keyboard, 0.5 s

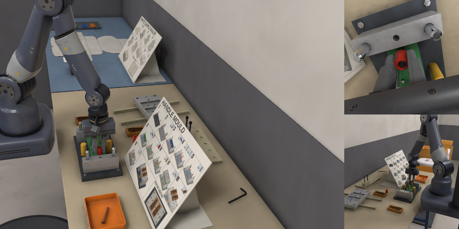R -209 813 1134, 0 100 0, -95 0 -32, 20. Base. Camera 899, 4 49 87, 100 -7 0

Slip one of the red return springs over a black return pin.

> f21 x20
